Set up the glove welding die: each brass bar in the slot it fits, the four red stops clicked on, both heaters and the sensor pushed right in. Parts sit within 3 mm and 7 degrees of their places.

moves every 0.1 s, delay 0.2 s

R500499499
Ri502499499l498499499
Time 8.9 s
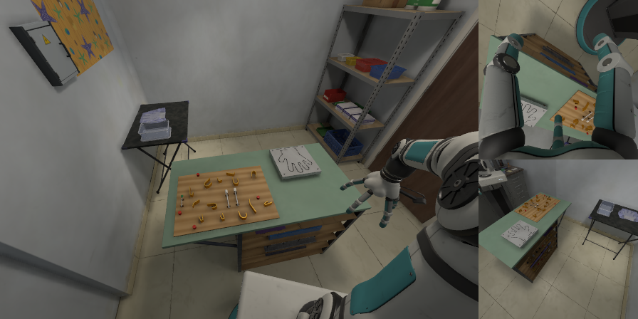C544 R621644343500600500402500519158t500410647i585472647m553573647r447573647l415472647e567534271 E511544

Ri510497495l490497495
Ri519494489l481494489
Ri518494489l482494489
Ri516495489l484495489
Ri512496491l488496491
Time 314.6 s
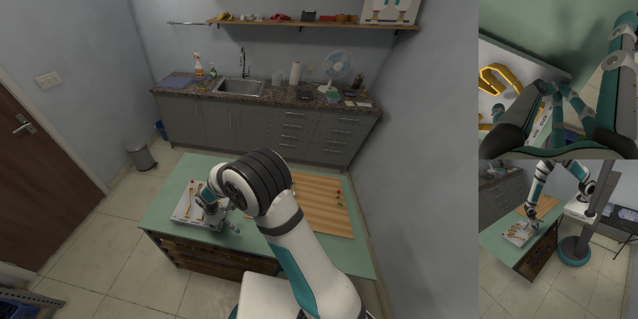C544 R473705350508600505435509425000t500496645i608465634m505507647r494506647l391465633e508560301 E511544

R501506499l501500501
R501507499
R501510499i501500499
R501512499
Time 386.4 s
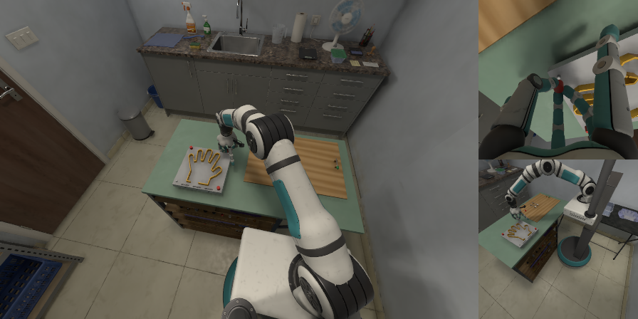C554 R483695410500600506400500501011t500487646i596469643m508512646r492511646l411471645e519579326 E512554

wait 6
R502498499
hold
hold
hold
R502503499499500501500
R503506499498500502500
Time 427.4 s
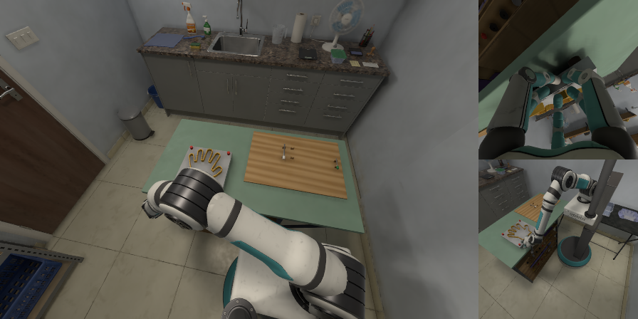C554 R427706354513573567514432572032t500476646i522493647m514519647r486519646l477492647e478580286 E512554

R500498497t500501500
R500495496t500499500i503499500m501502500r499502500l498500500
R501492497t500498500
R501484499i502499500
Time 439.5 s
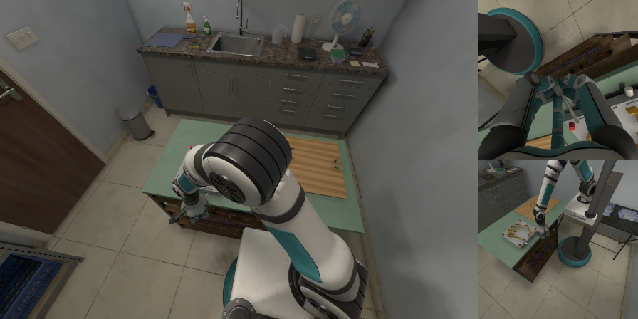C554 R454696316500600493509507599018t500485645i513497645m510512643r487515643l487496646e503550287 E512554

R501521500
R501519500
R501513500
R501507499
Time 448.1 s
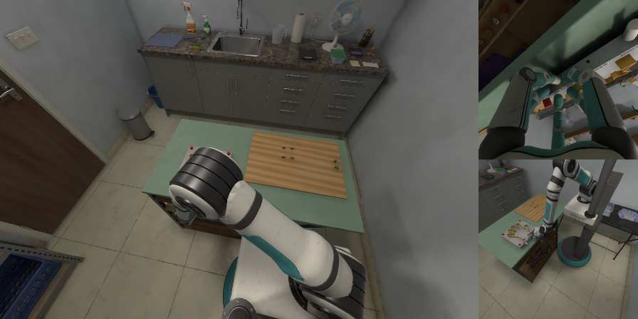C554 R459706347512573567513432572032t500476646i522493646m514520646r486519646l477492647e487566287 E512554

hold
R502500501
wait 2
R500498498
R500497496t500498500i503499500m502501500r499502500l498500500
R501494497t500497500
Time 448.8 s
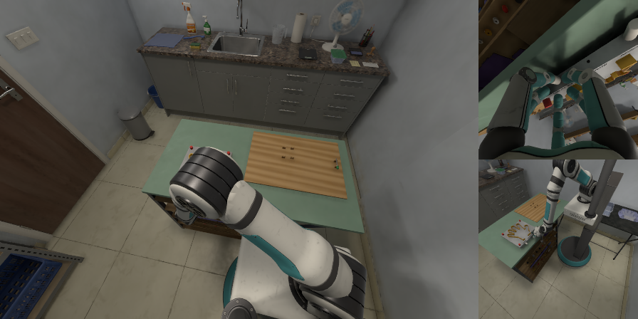C554 R459706348512573567514432572032t500476646i522493646m514520646r486519646l477492647e487566287 E512554

R501488498t500498500
R501478500
R502471502
R504474509499500500500
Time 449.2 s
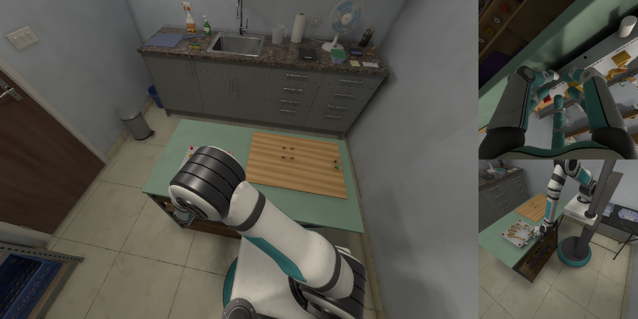C554 R459702346512573567513432572036t500474647i525492646m515520646r485521646l476492647e488564286 E512554

R508483519498500500500
R514491534496500501500
R521497547494500501500
R528499553494500501500
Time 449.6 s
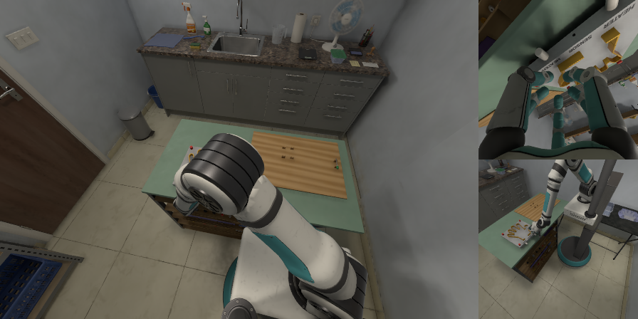C554 R461693353512575565513434574036t500474647i525492646m516521646r485521646l476492647e495556286 E512554

R532499554494499501500
R536498552493499502500
R539498549493499502500
R542498546494499501500
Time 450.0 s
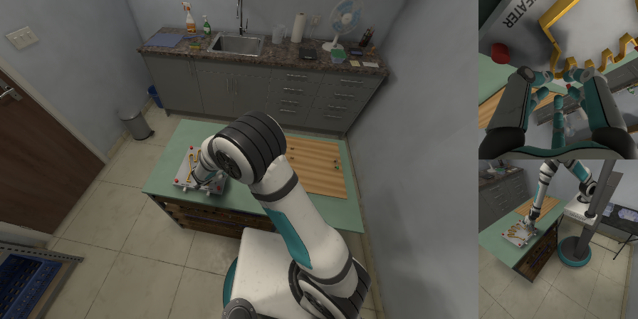C554 R474693376510581557514442580036t500474646i525492646m516521646r485521646l475492647e505556299 E512554

R544498543494499501500
R546498539493499501500
R547498535494499501500
R549498531494499501500
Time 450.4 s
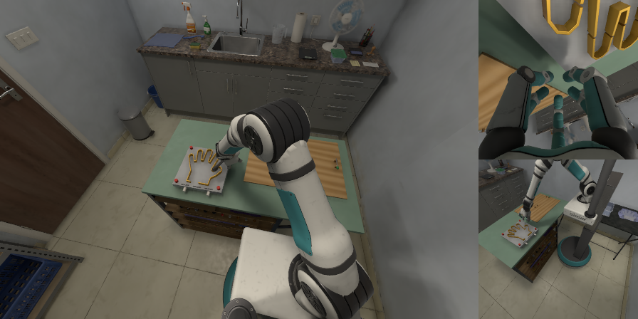C554 R492693396508587548514451586036t500474646i525492646m516521646r485521646l475492647e517557310 E512554

R551498529494499501500
R555498526494499501500
R559499523493499501500
R561499519493499501500
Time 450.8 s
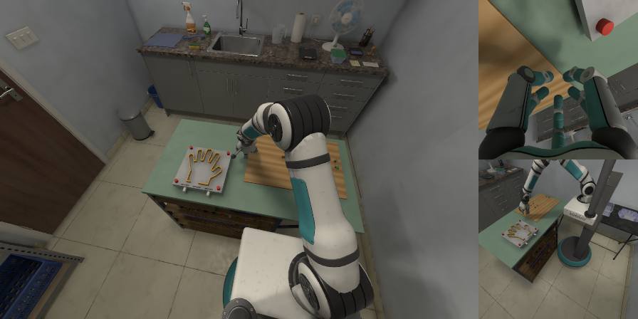C554 R514693410506592539514460591036t500474646i525492646m516521646r485521646l475492647e530560318 E512554

R563499516493499501500
R565498512493499501500
R566498507493499500500
R567498502494499500500
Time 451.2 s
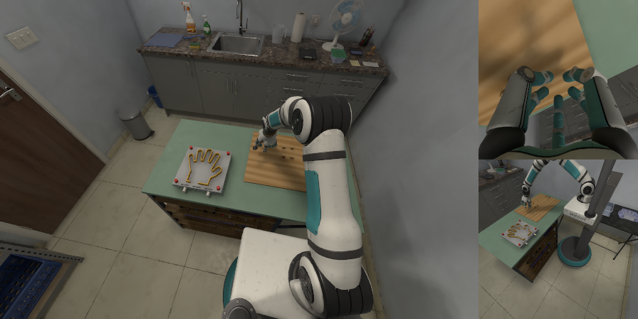C554 R541693419503596529514471595036t500474646i525492646m516521646r485521646l475492647e544564324 E512554

R568499499494499501500
R570499494493500501500
R570499489493500500500
R570499485493499500500
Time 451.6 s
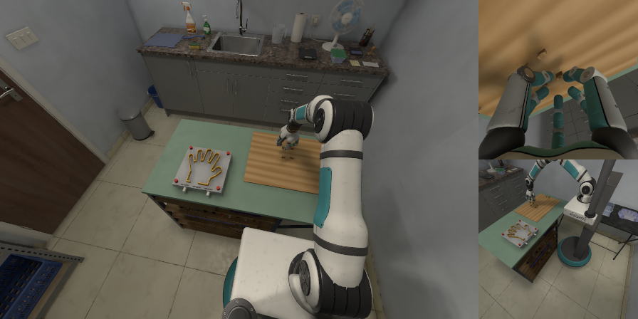C554 R571693420501598519513481597036t500474646i525492646m516521646r485521646l475492647e559568327 E512554

R571499481493499501500
R570499475493500501500
R569499471493500500500
R564499469494499500500
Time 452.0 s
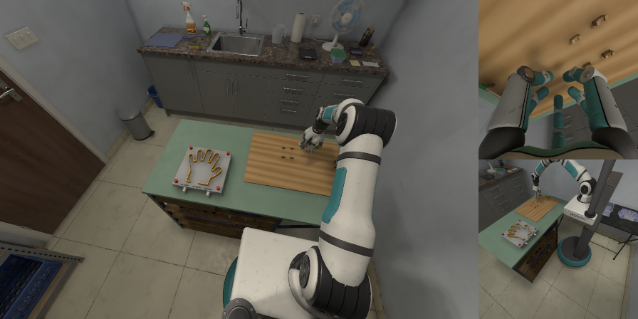C554 R602693412500600508512492599036t500474646i525492646m516521646r485521646l475492647e574573327 E512554

R558499469494499500500
R549502471495500500500
R539507474496500500500
R528512480497500500500
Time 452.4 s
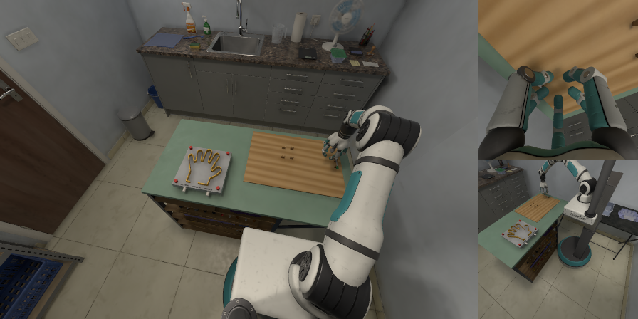C554 R629693399499600499511502599036t500474646i525492646m516521646r485521646l475492647e587576324 E512554

R519517485497500499500
R511515491
R504509495
R501503498
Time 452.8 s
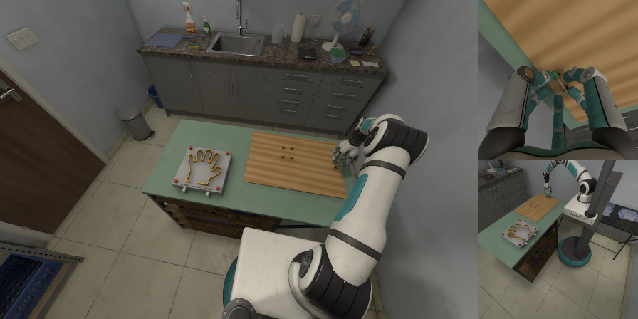C554 R641699391499600494511506599036t500474646i525492646m516521646r485521646l475492647e595581322 E512554

R500501499500500500500
hold
hold
hold
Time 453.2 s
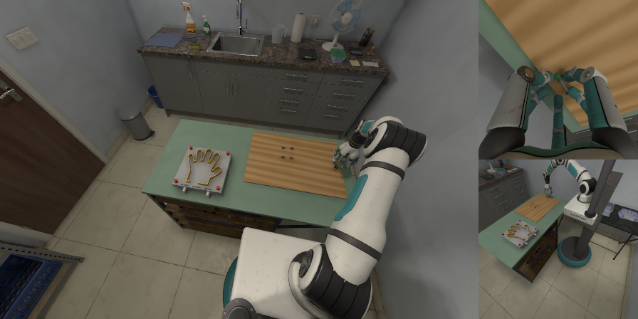C554 R642701391499600494511506599036t500474646i525492646m516521646r485521646l475492647e596583322 E512554

hold
hold
R498498498
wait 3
R499500499
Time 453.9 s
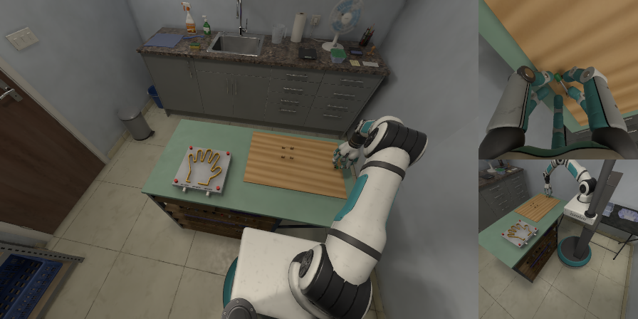C554 R641701390499600494511506599036t500474646i525492646m516521646r485521646l475492647e596583322 E512554

R499502500
R500507500
R500511499
R500514499
R500514500
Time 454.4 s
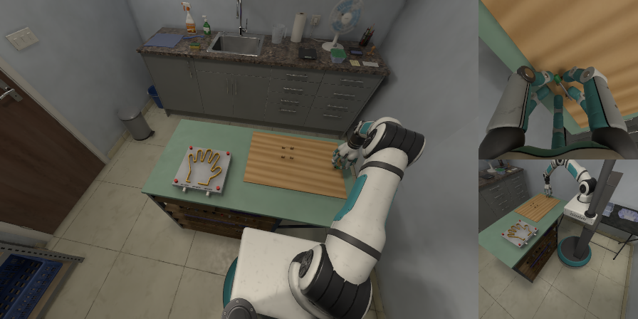C554 R641703391499600494511507599036t500474646i525492646m516521646r485521646l475492647e596584323 E512554

R499511499
R499505499
R500502499
R500501499
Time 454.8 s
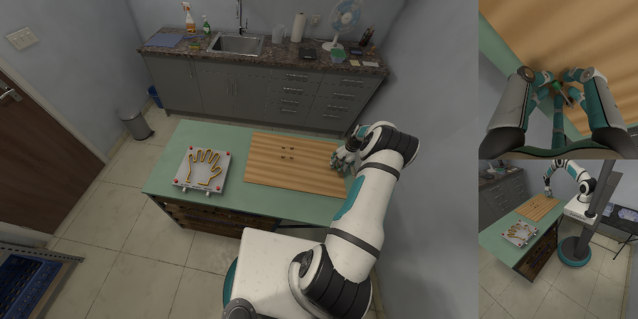C554 R641709391499600494511506599036t500474646i525492646m516521646r485521646l475492647e596588324 E512554

hold
Rt500502500i499500500m499500500r500499500l502500500
Rt500505500i496501500m497497500r502496500l505501500
hold
Rt500505500i496501500r503496500l505502500
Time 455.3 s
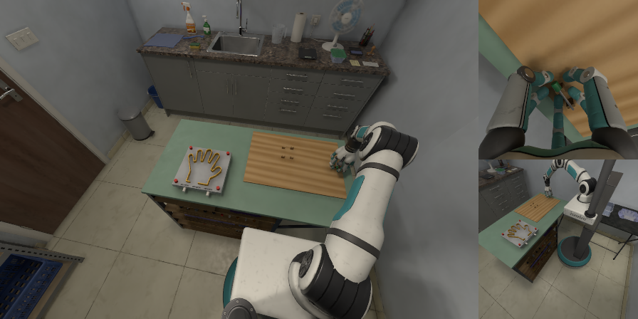C554 R641710391499600494511506599036t500474646i525492646m516521646r485521646l476492647e597589324 E512554

Rt500505500i496501500m497496500r503496500l505502500
Rt500505500i496501500r503496500l505502500
Rt500505500i496502500m497496500r500501500l505502500
Rt500500499i496502500m500501500r500501499l506502499
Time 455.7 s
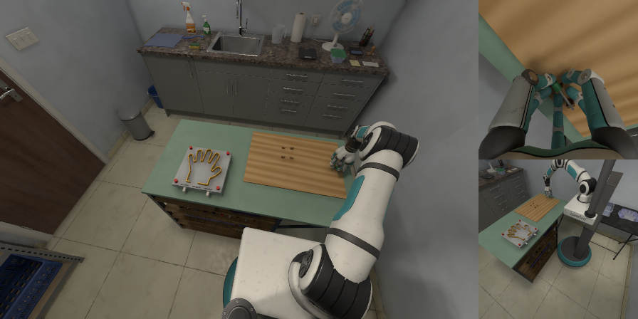C554 R641710391499600494511506599026t500480647i521493646m513517646r487518647l481494647e597589324 E512554

Rt500499499i496502500m500500499l506502500
Ri495501500m500500499l503501499
Ri495501500l500500499
Ri495501500
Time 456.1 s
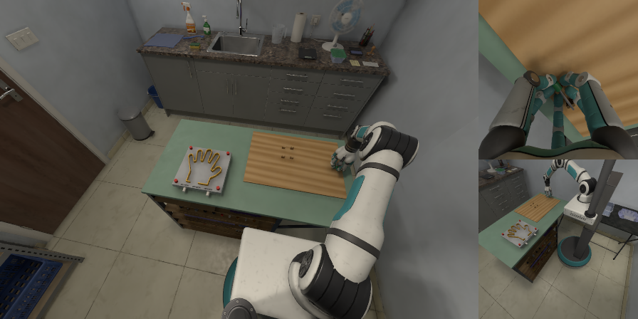C554 R641710391499600494511506599026t500481647i516495647m512517647r487518647l486496647e597588324 E512554

Ri497501500
Rt500503499i496501498m498497499r502497499l506502498
Ri497501497m498497498
hold
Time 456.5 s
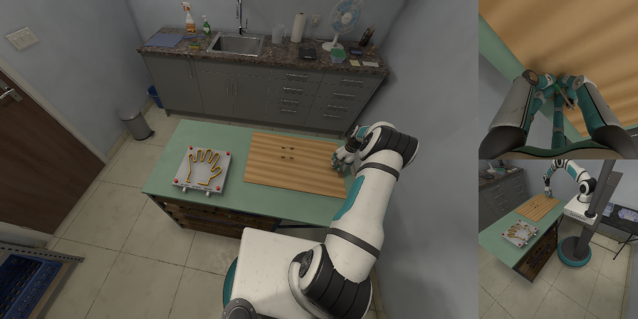C554 R641710391499600494511506599026t500480647i513496647m512517646r487518646l486495647e597589324 E512554

R500499499500499500500
R500498500497499501500m498498499
R500496500494500502500
R500495501492500502500
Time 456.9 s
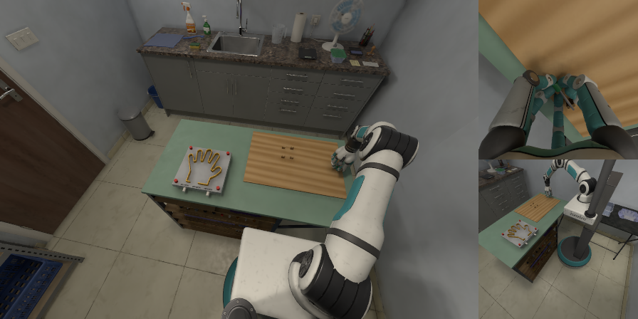C554 R641710391499600494510506599024t500481646i513496646m512516646r488518646l487496647e597589324 E512554

R500494501491500501500
R500495501491500501500
R500495501492500502500
R499497500494500502500
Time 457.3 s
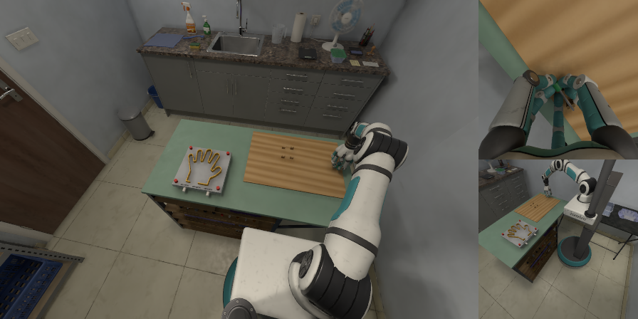C554 R641708391497598482510518598023t500481646i513496646m512515646r488517646l487496647e597596326 E512554

R499498499496500501500i497499499r501499499l505500497
R499498499498500500500
hold
Ri497498499
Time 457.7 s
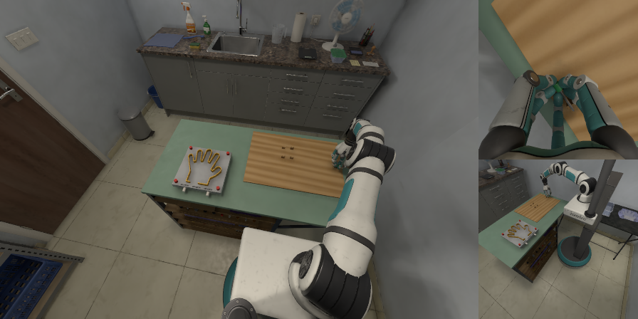C554 R641707391494596473509528596021t500482646i513497646m510514645r489516646l487497647e597605328 E512554

Rr501500500
Rt500503499i494498498m499498499r502499499l507501497
Rt500506497i490500495m496494497r505495497l511502494
Rt500508496i487501493m494492495r507492495l514503492
Ri487501493l514503491
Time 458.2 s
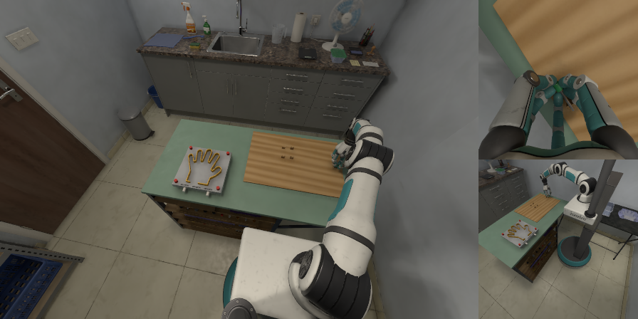C554 R641707391494596472509528595020t500482646i513497646m510514645r489515645l488497646e596606328 E512554

Rt500507496i486500493r507492495l515503491
Rt500508495i486500492m495493495r507492494l516502490
R499498499r506496496
R499495499r506497497
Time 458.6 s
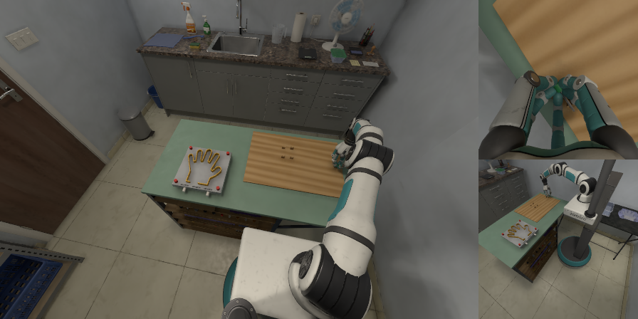C554 R641707391494596472509528596014t500484645i512498646m508512644r491512644l488497646e596606328 E512554

R499489499i487499493m496492495r505498497
R498478499
R495471498
R485472495i486499493m494493495r504498499l516500491
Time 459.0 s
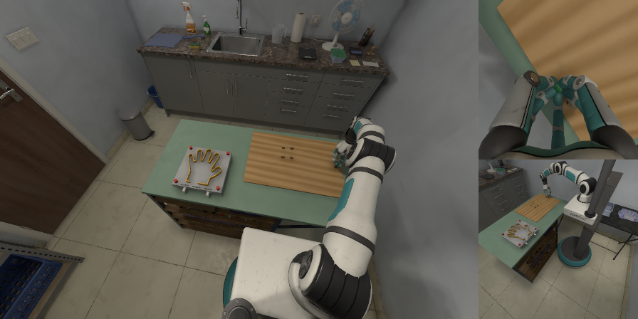C554 R641704391494596472509528595013t500484645i512497646m509511644r492512643l489498646e596604328 E512554

R472479491501500500500
R458488487
R447495483501500500500
R441499481502500500500t501508496i485499492r503499498l517499490
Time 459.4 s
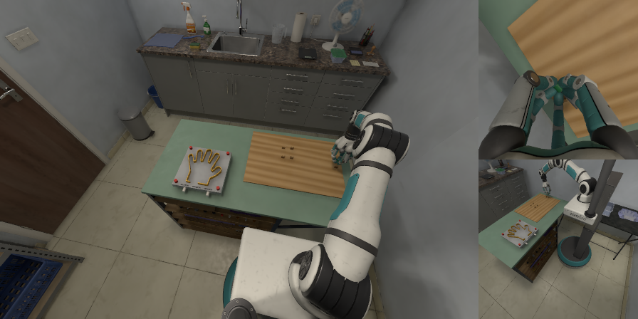C554 R632693389495596474509527596013t500484645i512496646m509511644r492512643l489498645e593589326 E512554

R438499481502500500500
R437499480501500500500
R437499480501501500500t501508495i486499492r502500499l517499490
R437499481502501500500
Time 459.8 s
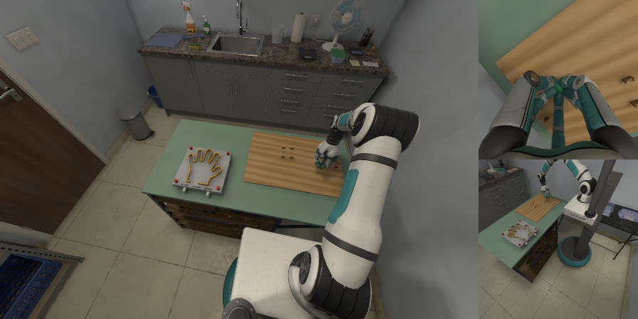C554 R606693381496597476509524597013t500484645i512496646m509511644r492512643l489497645e581570323 E512554

R437498481502500500500
R437498480
R438499480502500501500t501508496m494493494r502501500l517498490
R438500481
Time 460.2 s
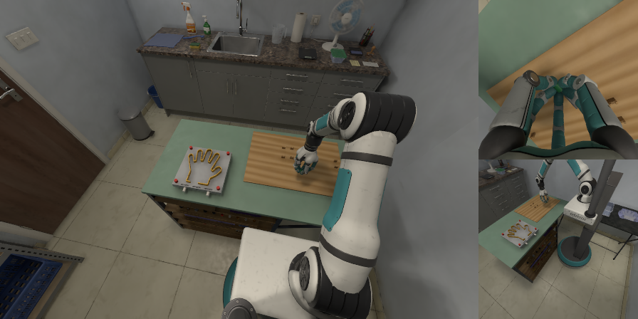C554 R578693373497598479510521597014t500484645i512496646m509511644r492512643l489497645e567558318 E512554

R438499481502500500500
R437499481502500500500
R437499480502500501500t501509496r501501501l517498490
R438499480502501501500t501509495i485499492
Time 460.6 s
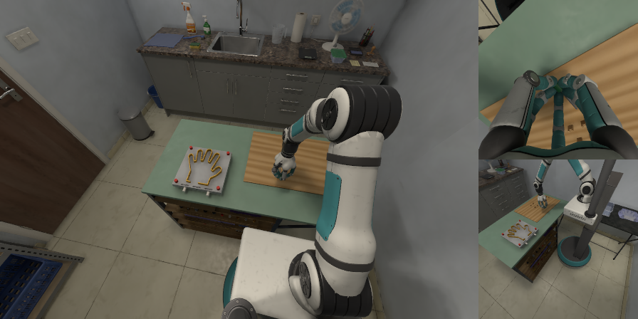C554 R550693364497598482510518598014t500484645i512496646m509511643r492512643l489497645e553551314 E512554

R438499481
R438499481501500500500t501509495
R438499481502500500500t501509495i485498493
R437498481502500501500t501509495
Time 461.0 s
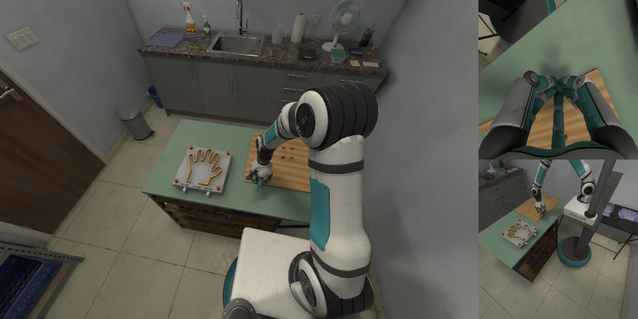C554 R522693356498599484511516598014t500484645i512496646m509511643r492513644l489497645e540548309 E512554

R437498481502500501500t501509495i485498492
R437499481502500501500t501509495
R437499481502500501500t502509495m494493495
R437499482502500500500t502509495
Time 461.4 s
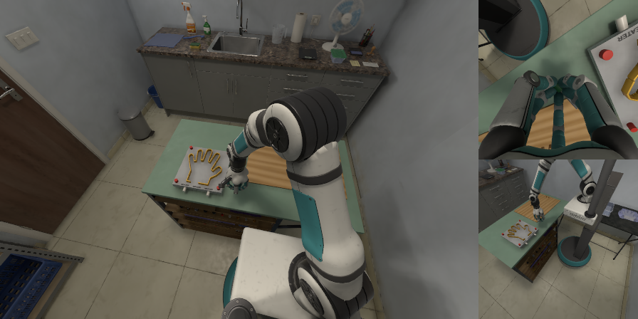C554 R494693347498599488511513599014t500484645i512496646m509511643r492513644l489497646e526548304 E512554

R438499482t502509495
R441499482501500501500t502509495
R444499483502500501500t502509495
R451499485t502509495
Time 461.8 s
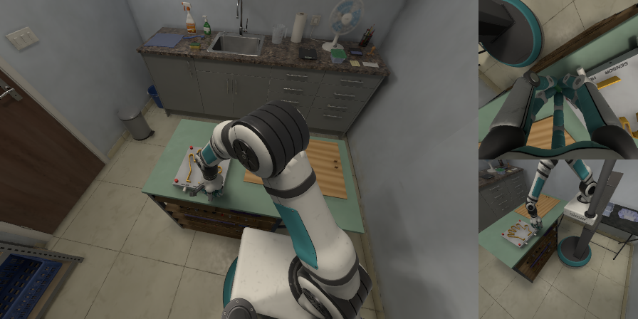C554 R466693339499600490511510599014t500484645i512496646m509511643r492513644l489497646e512551299 E512554

R459499487501500501500t502509495
R469500491t502509495
R477503493501500500500t502509495r501501500
R486510495t502509495
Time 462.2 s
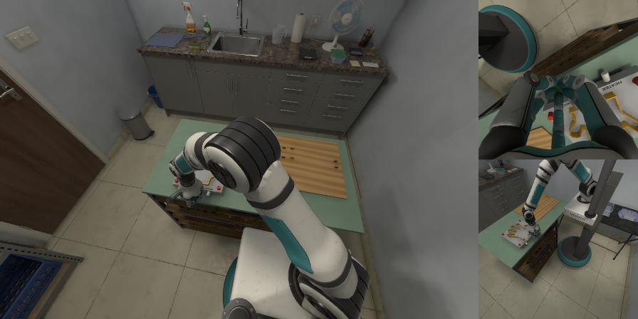C554 R446693333499600492511508599014t500484645i512496646m509511643r492513644l489497646e502555295 E512554

R493518497t502509495
R497521499t502509495
R500523499t502509495
R501522499t502509495
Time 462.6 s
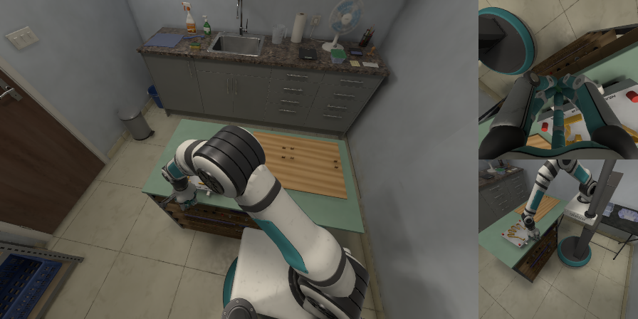C554 R440699332500600493511507599014t500484645i512496646m509511643r492513644l489497646e497560295 E512554

R501520500t502509495
R501514500t502509495
R501508499t502509495
Rt502509495
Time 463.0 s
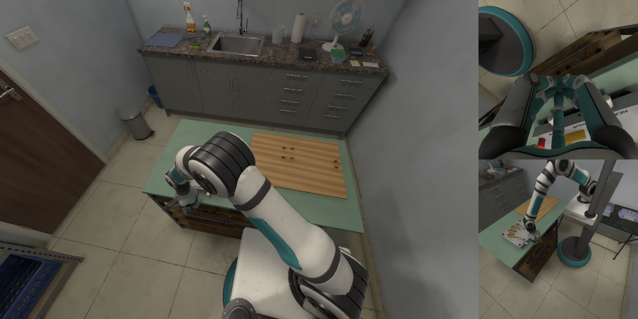C554 R440709332499600493511507599014t500484645i512496646m509511643r492513644l489497646e493567297 E512554

R501500499t502509495
Rt502509495
Rt502509495
Rt502509495
Rt502509495
Rt502509495r500501500
Rt502509495
Rt502509495
Rt502509495l516498491
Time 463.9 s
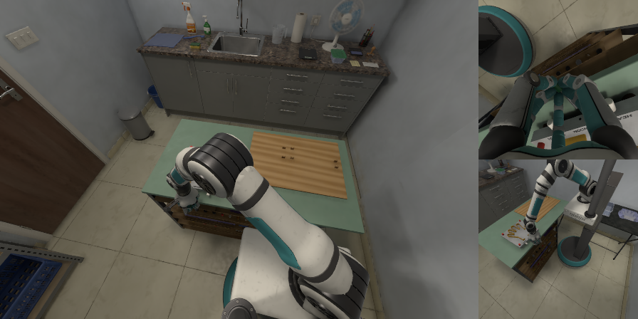C554 R440710332499600493511507599014t500484645i512496646m509511643r492513644l489497646e492568298 E512554

Rt502509495m495493495r501500500
Rt502509495
Rt502509495
R502499499t502509495
Rt502509495
Rt502509495
Rt502509495
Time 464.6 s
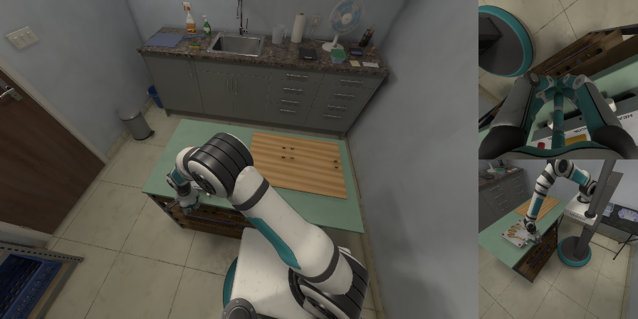C554 R440710332499600493511507599014t500484645i512496646m509511643r491513644l489497646e492568298 E512554

Rt502509495
R501499501501501500500t502509495
R501498504501502500500t502509495
R502498506501503500500t502509495
R503498508502504500500t502509495
R502498508502504500500t502509495
